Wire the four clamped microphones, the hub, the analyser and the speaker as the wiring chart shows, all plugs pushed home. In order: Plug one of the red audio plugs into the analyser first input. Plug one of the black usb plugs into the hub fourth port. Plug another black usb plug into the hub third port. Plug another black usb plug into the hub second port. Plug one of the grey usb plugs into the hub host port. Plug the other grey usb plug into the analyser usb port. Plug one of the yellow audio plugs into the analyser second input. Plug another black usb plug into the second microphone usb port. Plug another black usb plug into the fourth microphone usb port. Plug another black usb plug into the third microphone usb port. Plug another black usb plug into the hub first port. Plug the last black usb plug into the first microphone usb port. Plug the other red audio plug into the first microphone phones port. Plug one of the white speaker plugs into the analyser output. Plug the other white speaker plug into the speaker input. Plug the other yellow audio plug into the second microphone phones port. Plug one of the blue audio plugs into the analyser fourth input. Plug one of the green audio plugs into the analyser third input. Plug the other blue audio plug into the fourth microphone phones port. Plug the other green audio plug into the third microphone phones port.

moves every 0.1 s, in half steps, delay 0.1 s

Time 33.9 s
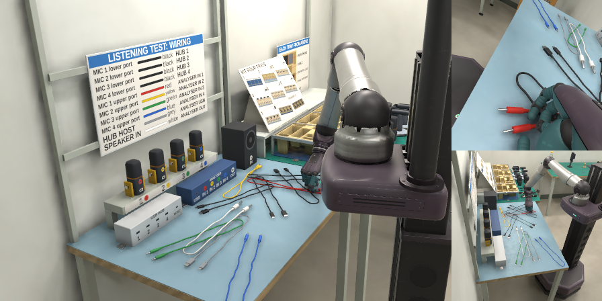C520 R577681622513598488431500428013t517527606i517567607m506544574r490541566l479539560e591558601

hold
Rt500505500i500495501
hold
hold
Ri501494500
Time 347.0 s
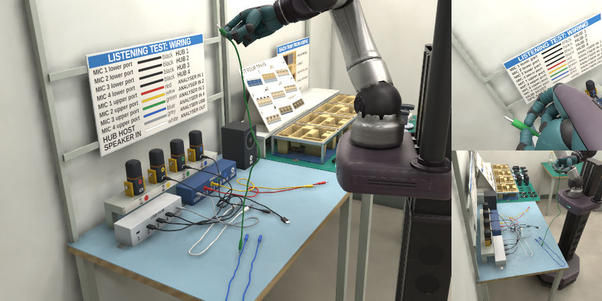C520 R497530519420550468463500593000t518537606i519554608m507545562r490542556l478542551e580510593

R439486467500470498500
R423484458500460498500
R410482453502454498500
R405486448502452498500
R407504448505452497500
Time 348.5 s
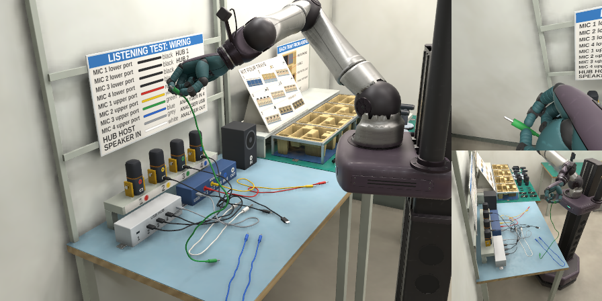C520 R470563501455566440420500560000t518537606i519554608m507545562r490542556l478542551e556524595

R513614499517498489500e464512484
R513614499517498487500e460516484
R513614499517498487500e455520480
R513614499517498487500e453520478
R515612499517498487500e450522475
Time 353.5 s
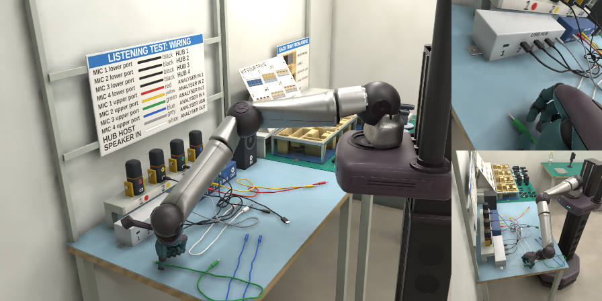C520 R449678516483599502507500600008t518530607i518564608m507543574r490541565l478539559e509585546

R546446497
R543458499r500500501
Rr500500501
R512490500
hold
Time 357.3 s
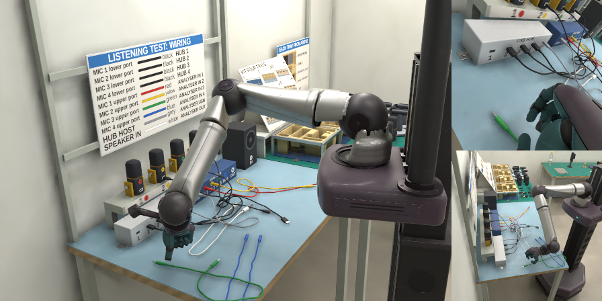C520 R455670514483599502507499600008t518530607i518564608m507543574r490540566l478539560e500571549

hold
hold
R516498511500490500500t500501500i500499500
R529498526500478500500t500504499i500497499m500500499r500500499l501500499
R550498545500464500500t500501500i500499500m500501500r500500499l501500500
R566498557500452500500m500500501r500500501
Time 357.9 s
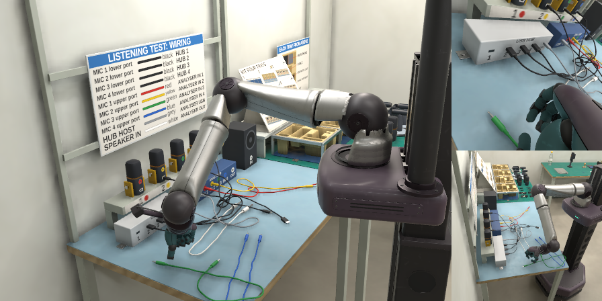C520 R456670516483599501502499600006t518532606i518563607m507543574r490540566l478539559e501570551

R582498568500442502500r500500501
R592498576500434500500t500499500e577442590
R600500582498430500500e593440595
R601500582498428500500e604438591
R603498583498426500500e615436585
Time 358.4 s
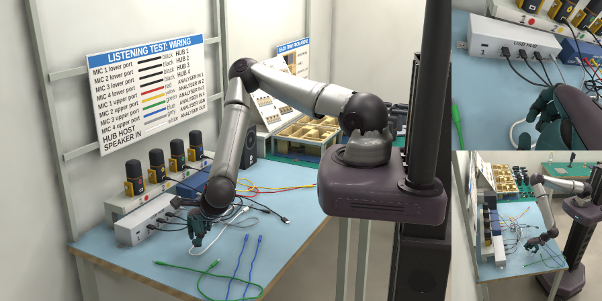C520 R471670529484598495463499593006t518531606i518563608m507543574r490540566l479539560e514560567

R604498581500426500500e626440581
R604498581500426500500e641444578
R602498580500426500500e655450571
R602498580500426500500
R602498580500424500500
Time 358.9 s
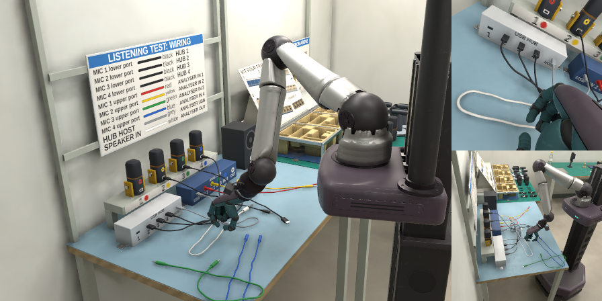C520 R493670547489598486419499559007t517531606i518563608m507543574r490540566l479539560e546546586

R602500580500424500500
R601500582500424500500
R601502582500426500500
R599502584500428500500
R597500585502432498500e772630477
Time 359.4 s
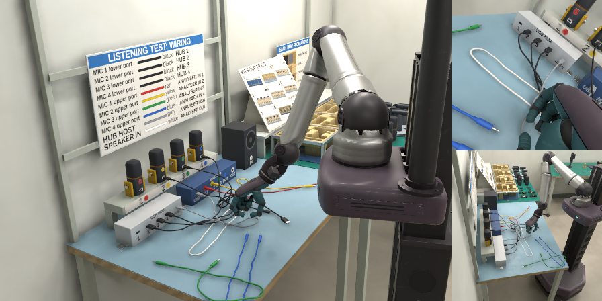C520 R511670561497598482401499515007t517531606i518563608m507543575r490540566l479539560e580545592

R592498586504436501500e725634457
R578496577502444500500e654610456
R565496562500450502500
R550496547500460502500
R538498532500470500500
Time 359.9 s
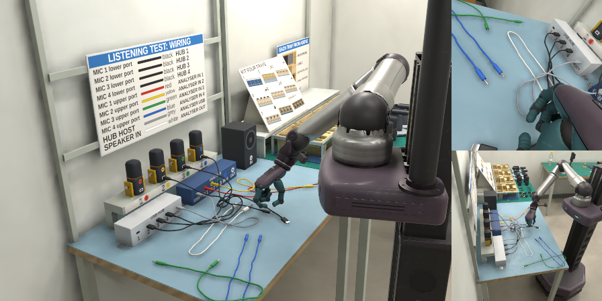C520 R529671576505599484404500472007t517531606i518563608m507543575r490540566l479539560e622568587

R525498519500482500500
hold
hold
hold
hold
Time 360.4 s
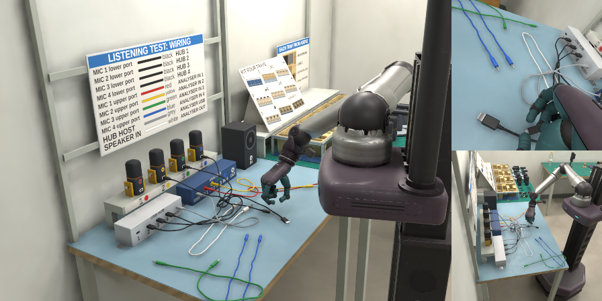C520 R534670581507599484409500459007t517531606i518563608m507543575r490540566l479539560e625572585

hold
hold
R498500498
R497500495
hold
hold
R498498498
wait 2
R504510489e493498503
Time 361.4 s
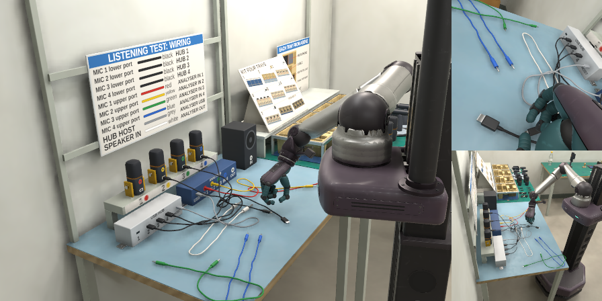C520 R534670580507599484409500459007t517531606i518563608m507543575r490540566l479539560e625571585

R509524477e489490506
R515538468500498500500e484488509
R515546466e481496510
R514544472e484508509
R508538481
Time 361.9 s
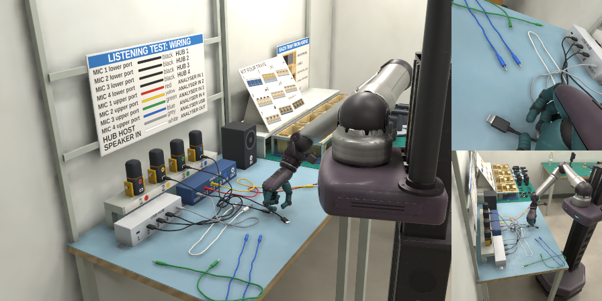C520 R536675577507598484409500458007t517531606i518563608m507543575r490540566l479539560e623570586

R504526491
R501516496
R500508498
hold
hold
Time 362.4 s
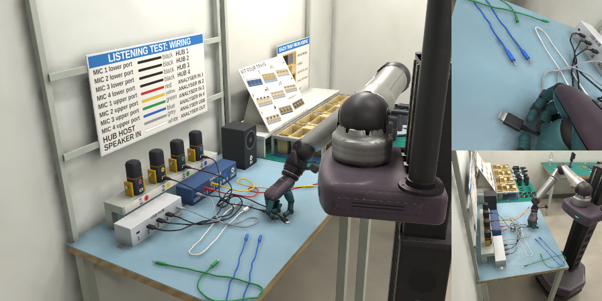C520 R537681574507598484409500458007t517531606i518563608m507543575r490540566l479539560e622572587

Rt500505500i500495500
hold
Ri501495500
Ri501495500
Rt500501500i501495500
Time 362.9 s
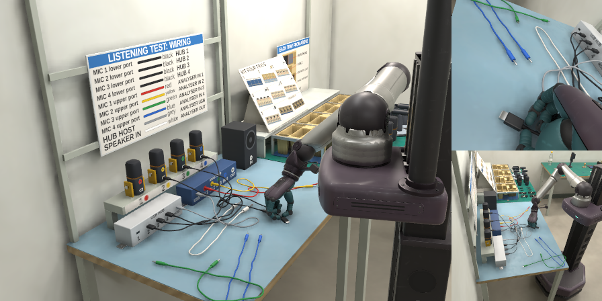C520 R537681574507598484409500458000t518536606i519557608m507543575r490540566l479539560e622573587

Rt500501500i500495500
Rt500503500i500496500
Rt500501498i500497498m500500499
Rt501504497i501495497m500500498r500500498l500500499
R500496500m500500498r500500497l500500498
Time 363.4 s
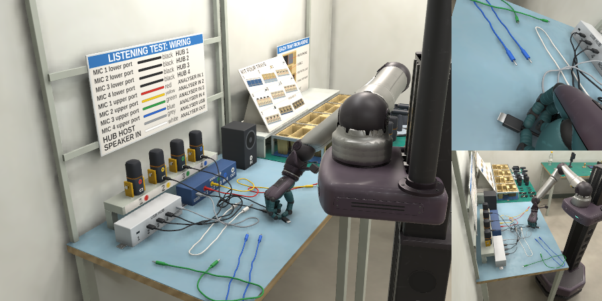C520 R537681574507598484409500458000t517537606i519553608m507543574r490540566l479539560e622572587

R500490500m500500498l500500498
R500482500t500505498m500500498r500501498l500500498
R500472498i501495498m500500498r500501498
R500458498t500506497i501494497m500500498l500500498
R498450498
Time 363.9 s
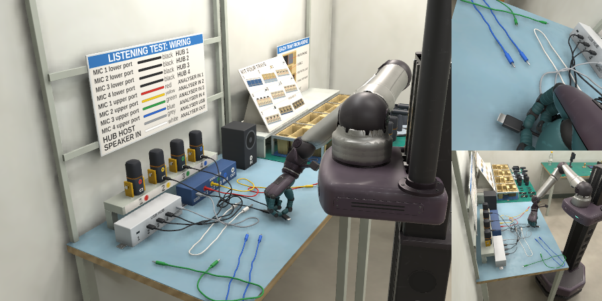C520 R537677575507599484409500458000t517537606i519552608m507543570r490541562l479540556e622569587

R500460498t501508497i501493496m500501498r500500498l500501499
hold
Rt502509496i502492495m500500498l501501499
Rt501510495i502491494r500501499
Rm500500497r500501498l500500498
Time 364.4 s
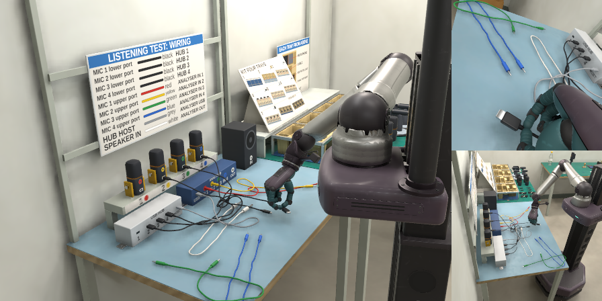C520 R537672575507599484409500458000t517538606i519552608m507544568r490541560l479541555e623565586

Rt501508496i502492495r500501497
Rm500500497l500501498
Rm500501498r500501498l500501498
Rm500501498
R493490493500504500500
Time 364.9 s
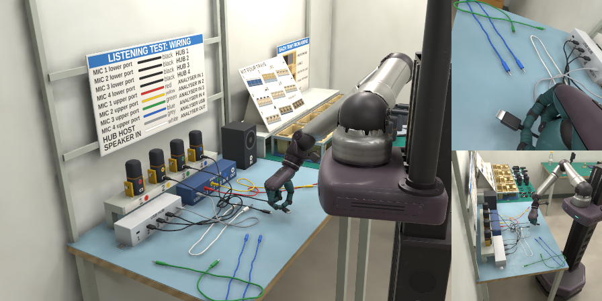C520 R537672575507598484409500458000t517538606i519552608m507545564r490543557l478542552e623565586

R484474487500510500500
R474452476500516498500
R462432466500524498500
R452420455500532500500
R445416450500538500500
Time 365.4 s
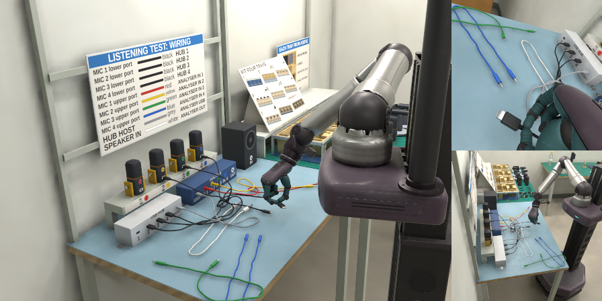C520 R532664571506598484405500467000t517538606i519552608m507545563r490543557l478542551e621558585

R438418444500542500500
R431426441500548500500
R421436437500552500500
R416448434500558500500r499500499
R412458433500562500500
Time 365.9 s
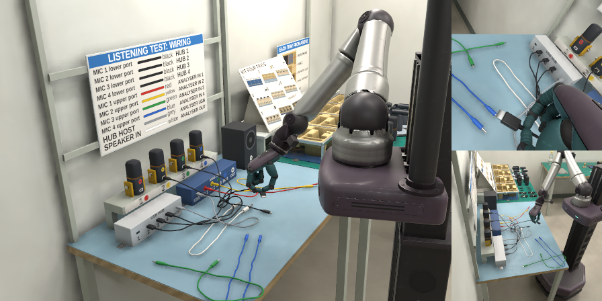C520 R517648558501598482400501503000t517538606i519552608m507545563r490543556l478542551e597528581

R411468435500564500500t501510494i502490493
R409478438502566502500t502513493i503488492
R408486442502568500500t502514492i503487491
R405494444504570501500t502515491i503485490
R407502448504572501500t503516490i504485489e328492403
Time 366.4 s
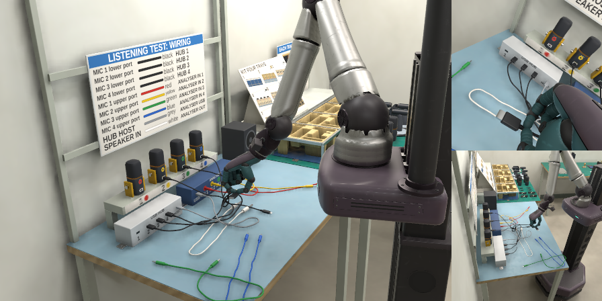C520 R497644546492598483412501547000t517538607i519552609m507545563r489543556l478542551e555513566

R406510450504572499500e345510409
R410516453502572498500
R412522453500572498500
R415526456500570498500
R423528460500564498500
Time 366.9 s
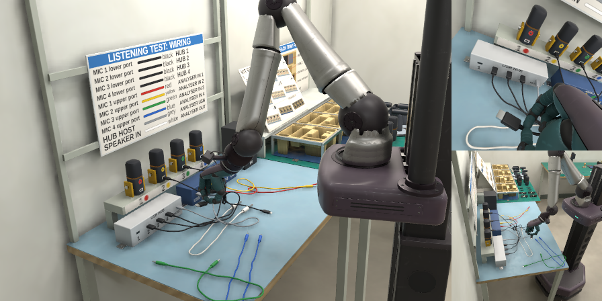C520 R480646538486598489442500581000t517538606i519552609m507545563r489543556l478542551e532516552

R434526464500556498500
R450520473500542498500
R471510482500526500500t502515491i503486489
R488504491t502510494i503490493m500500499r500501499l500500499
Rt502508496i502492495
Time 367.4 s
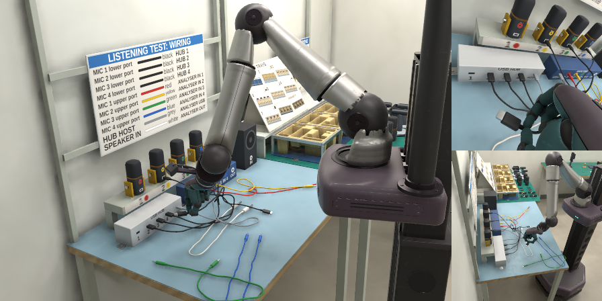C520 R468651533484599495470500595000t517538606i519552609m507545563r489543556l478542551e517524544

hold
hold
Rt501508496
hold
R505498503
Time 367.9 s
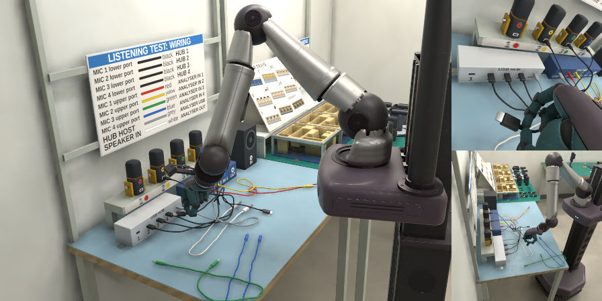C520 R468651532484599495471500596000t518538607i521552609m507545562r490543555l478542550e517525543

hold
hold
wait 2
R502500502
R505500505 B501502500
R508500510 B501504500
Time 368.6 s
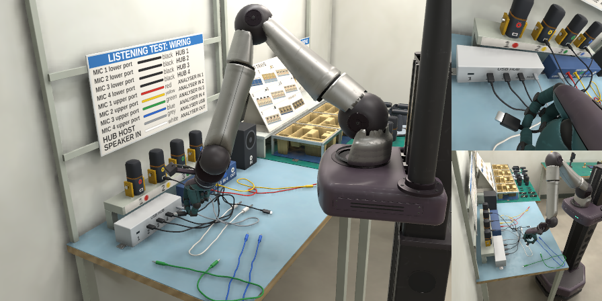C520 R468651533484599495471500596000t518538607i521552609m507545562r490543555l478542550e517525543

R510498512 B502507500
R513498517 B503509500
R516498522e511498517 B503511500
R519500526 B504512500
R523498529 B504513500
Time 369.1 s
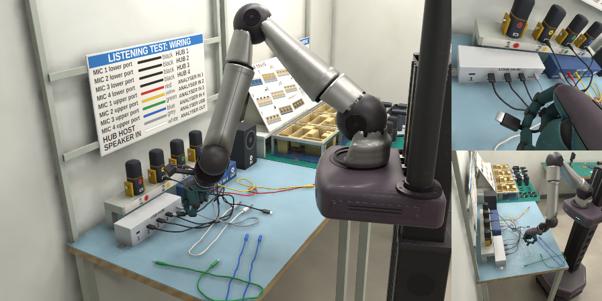C520 R468651532484599495471500596000t518538607i521552609m507545562r490543555l478542550e516524541

R522498531 B504514500
R524498533 B505514500
R526498534 B505514500
R524500533 B504514500
R524500532 B504514500
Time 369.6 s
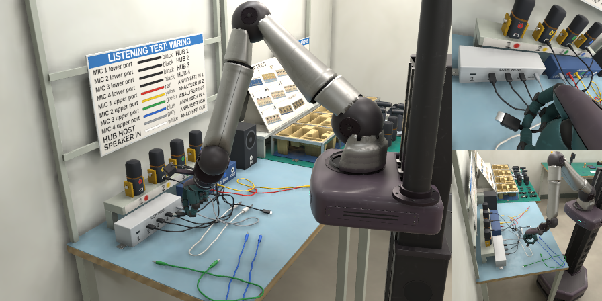C520 R467651532484599495471500596000t518538607i521552609m507545562r490543555l478542550e515522538

R523498529 B504513500
R519498528 B504511500
R517498526 B503509500
R516498522 B502507500
R513500515 B502506500
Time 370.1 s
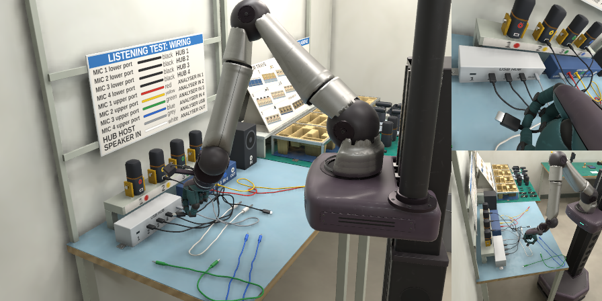C520 R468651532484599495471500596000t518538607i521552609m507545562r490543555l478542550e515521535

hold
R505500505
hold
hold
hold
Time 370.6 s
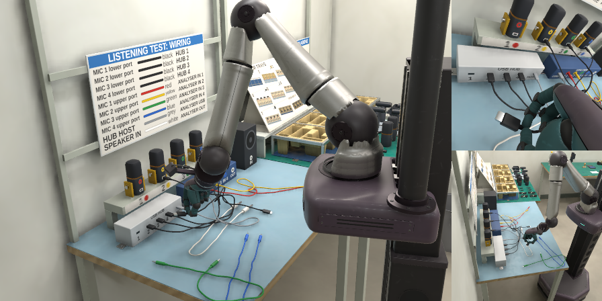C520 R468651533484599495471500596000t518538607i521552609m507545562r490543555l478542550e515521535

hold
hold
hold
hold
hold
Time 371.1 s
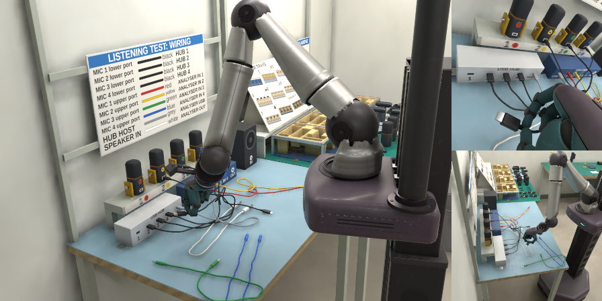C520 R468651533484599495471500596000t518538607i521552609m507545562r490543555l478542550e515521535

hold
hold
hold
R496504499500508498500
R488510500501518496500
R478516499501532494500
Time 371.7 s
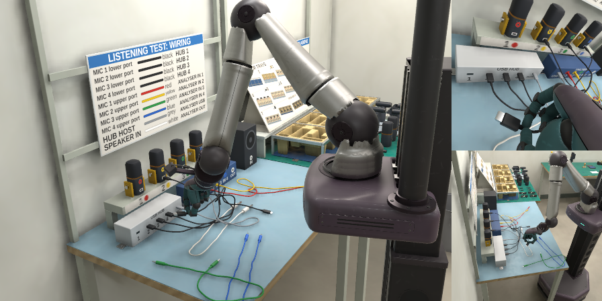C520 R468651533484599495473500596000t518538607i521552609m507545562r490543555l478542550e514521534

R469520500499542494500
R462526498500550492500
R456532497498558489500
R452536496499562487500
R450538496497564487500
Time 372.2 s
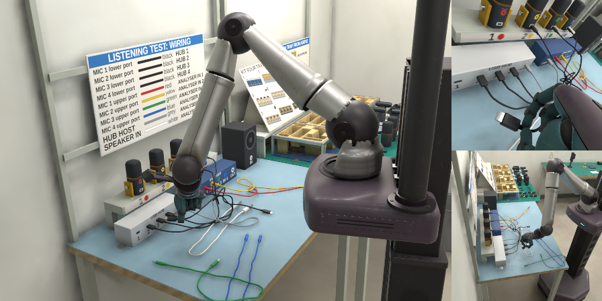C520 R459657533489599500509501600000t518538607i521552609m507545562r490543555l478542550e504531532

R449538500494566489500
R447540501494564489500t501509495i500490493
R446540505494560491500t502511494i501489492
R445540507493552493500t502513493i501487491
R446540513495542495500t502514492i502486490
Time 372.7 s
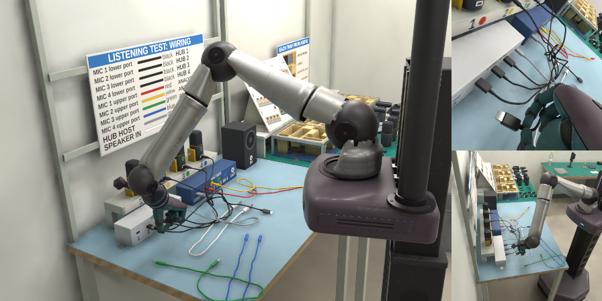C520 R450664533496600499547502588000t517538607i519552609m507545562r490543555l478542550e495545531

R449540518495532495500t503515491i504485489
R457534520496522497500t503516490i504484488
R468526518t503515491i504485489
R481514512t502513492i503486490
Rt502509495i502490493
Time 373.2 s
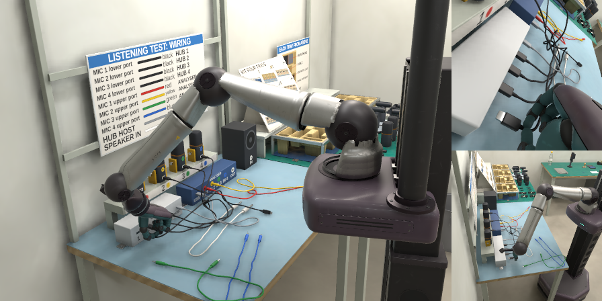C520 R440671537499600497563503578000t517538607i519552609m507545562r490543555l478542550e490560531

Rt502508496i502492494
hold
hold
hold
R500500500503496505500
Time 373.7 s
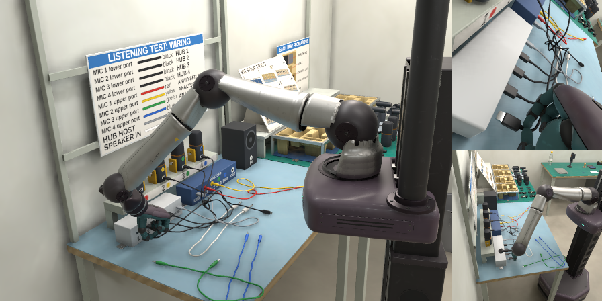C520 R440672537499600497563503578000t517538607i519552609m507545562r490543555l478542550e490561531

R498498502503492513500
R495498503505490515500
R493496505
R493498505
R493498505
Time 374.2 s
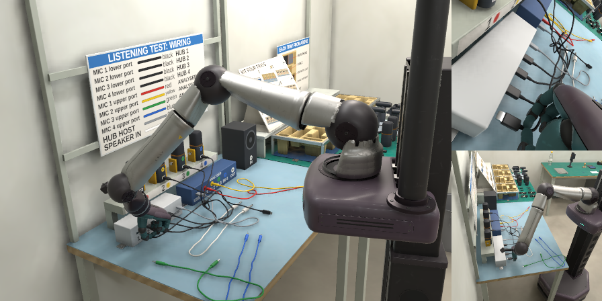C520 R438672538492600499559505580000t517538607i519552609m507545562r490543555l478542550e490559531

R493498505500500502500
R495500505
R495500505
R495500505
R495498505
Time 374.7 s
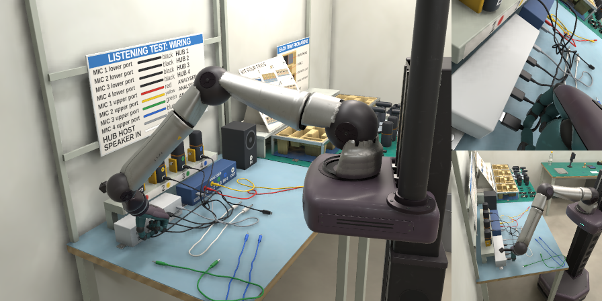C520 R437672539491600499559506581000t517538607i519552609m507545562r490543555l478542550e490560531

Rt502509495i502490493
Rt502511494i502489492
R502498500t503513493i503487491
Rt503514492i503486490
hold
